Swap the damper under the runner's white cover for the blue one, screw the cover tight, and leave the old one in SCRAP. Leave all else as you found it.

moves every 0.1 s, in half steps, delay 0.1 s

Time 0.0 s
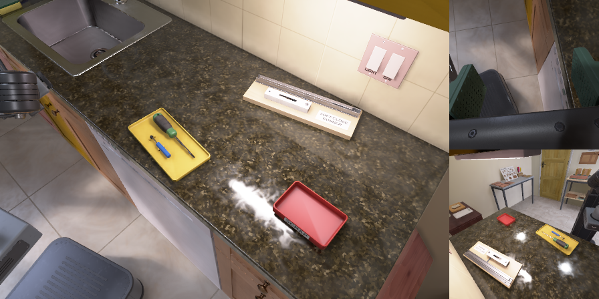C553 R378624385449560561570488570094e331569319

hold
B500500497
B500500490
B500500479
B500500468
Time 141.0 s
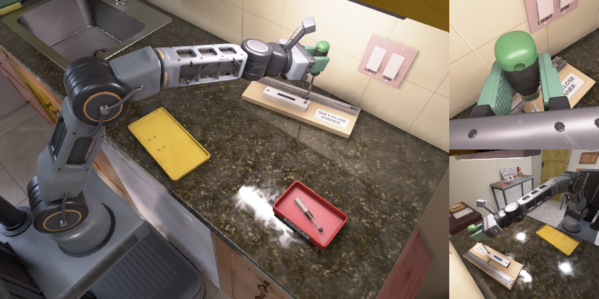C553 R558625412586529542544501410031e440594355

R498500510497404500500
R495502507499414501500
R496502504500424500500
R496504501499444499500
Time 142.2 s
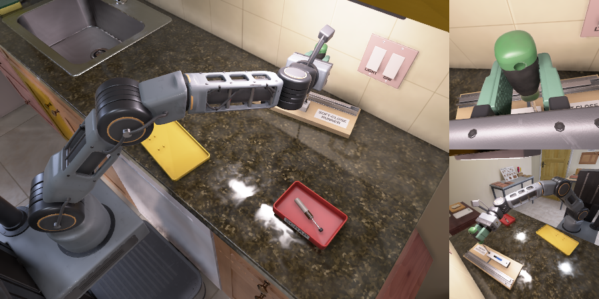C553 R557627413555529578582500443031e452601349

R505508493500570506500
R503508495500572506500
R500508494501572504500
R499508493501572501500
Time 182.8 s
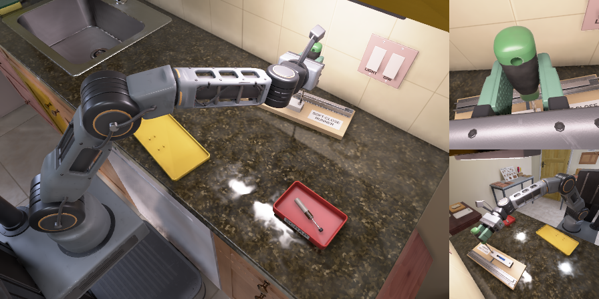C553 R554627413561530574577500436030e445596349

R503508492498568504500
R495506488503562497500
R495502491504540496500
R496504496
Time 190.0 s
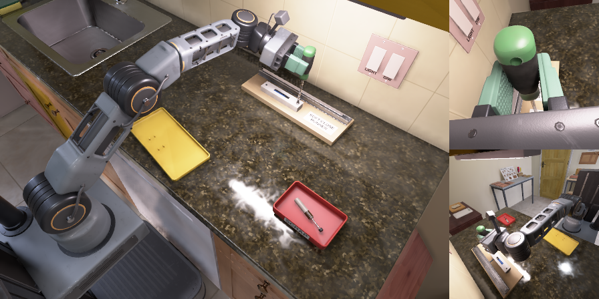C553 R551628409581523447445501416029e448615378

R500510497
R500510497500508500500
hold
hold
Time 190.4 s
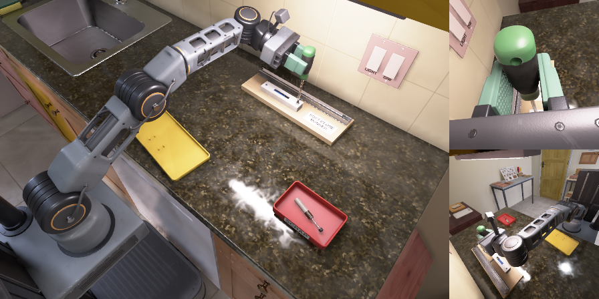C553 R551627409577523441439501421029e450622381

R503498497501500501500
R506488497503494503500
R507480496503480503500
R509476495504462504500
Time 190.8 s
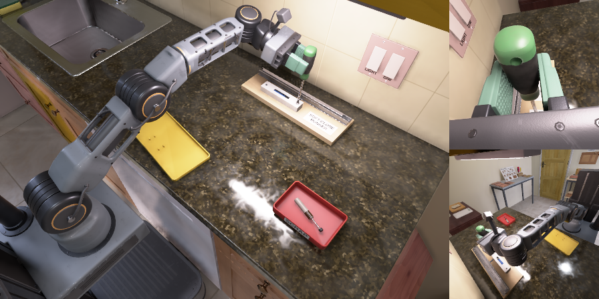C553 R551627409578525442440500420029e450621380

R510482496504444507500
R508488500504432507500
R504490502501426504500
R501490504500424500500
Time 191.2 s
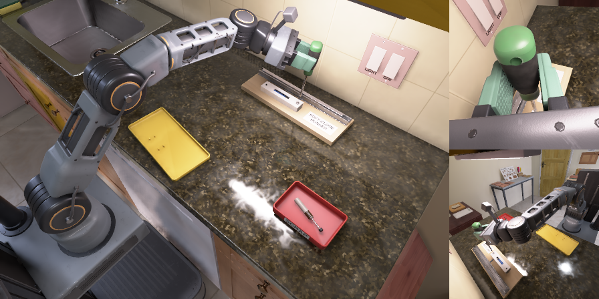C553 R553623409593530477475501403029e441601367

R501492504500422497500
R500494506500420497500
R500496506499424499500
R500496506497428500500
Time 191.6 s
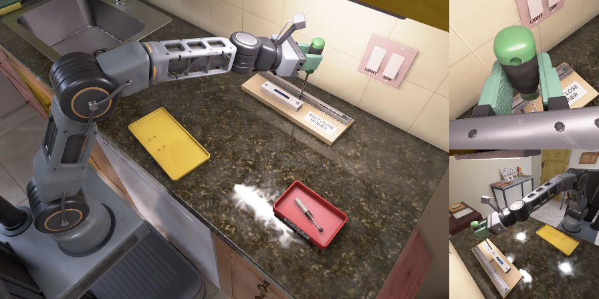C553 R554622410587529538540502408029e436591351

R501496504497440500500
R503498503497454500500
R503498503500468500500
R501498501500478500500
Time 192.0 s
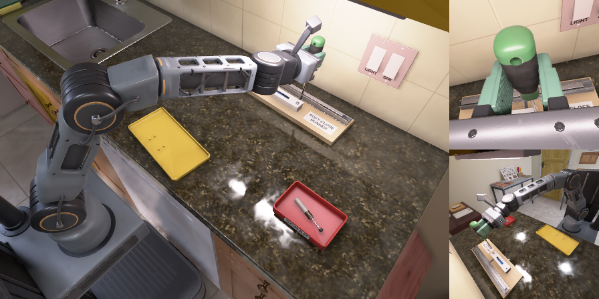C553 R554621411567530568571501430029e441593348

R500498500500488500500
R501500501
hold
hold
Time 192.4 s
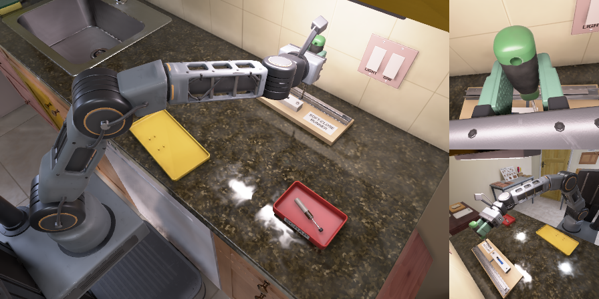C553 R554621411559530575578501438029e444595348

R482482510494496500500
R458468525487488498500
R425474543479480497500
R402492553472472498500
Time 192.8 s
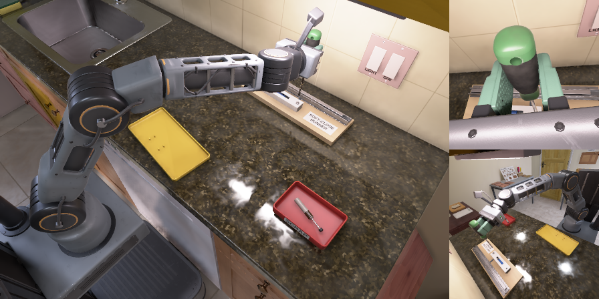C553 R550618414556533576581498441029e442593348

R388508552466466498500
R381520545466466498500
R379530536465466500500
R378536526462464499500
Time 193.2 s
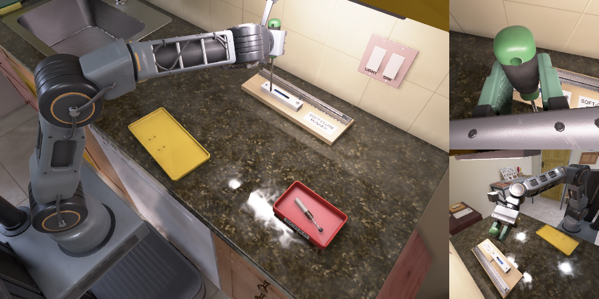C553 R526619424539551577592485463029e430587349

R379542512460462498500
R378546502459464499500
R380548489457464501500
R384552478455464500500
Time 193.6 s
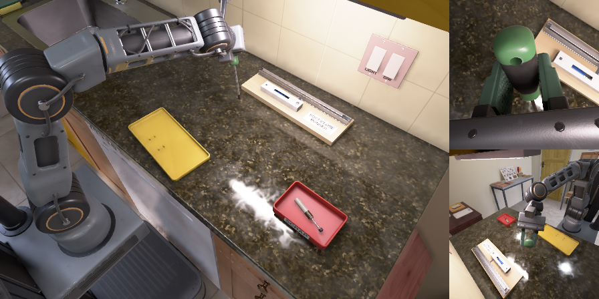C553 R496629427518575564597477499029e416582346

R387554464453464499500
R392556452450464499500
R401558438446466497500
R412558429445468496500
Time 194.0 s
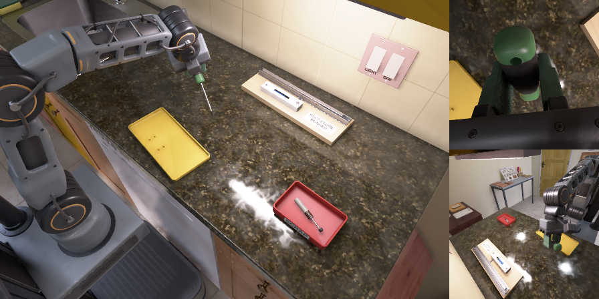C553 R474639420506591541594480529029e409580343

R424562421442470493500
R436568420444472491500
R457576434454478493500
R476578452466484493500
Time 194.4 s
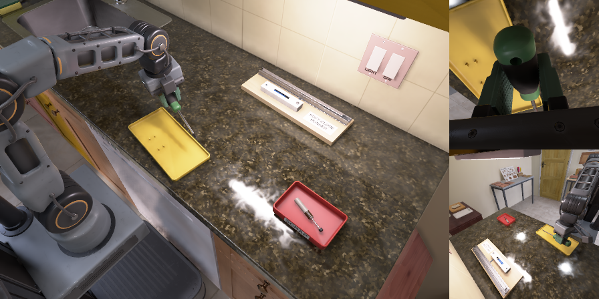C553 R457653403507600502583493556029e403579338

R487564474480490496500
R495544491
R499532499
R500524500
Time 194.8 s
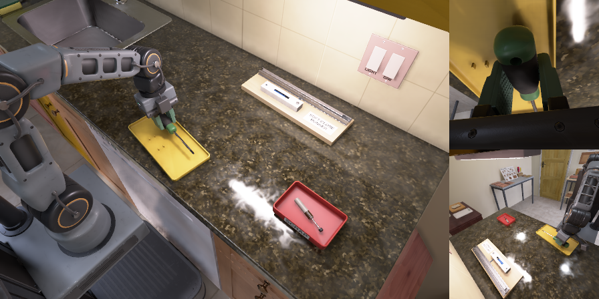C553 R453666397511598486578500563029e405580341

R500512500
hold
hold
R500504500500500500512
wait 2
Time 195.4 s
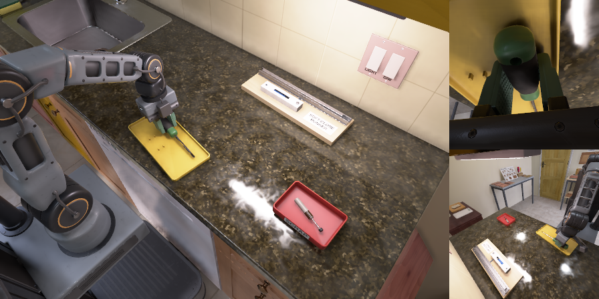C553 R453669397511598486578500563029e405580342

hold
hold
hold
hold
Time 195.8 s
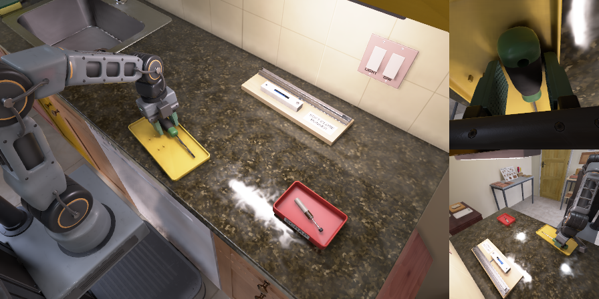C553 R453670397511598486578500563041e405580342

hold
R500478500
R500456500
R499444499
R496438496
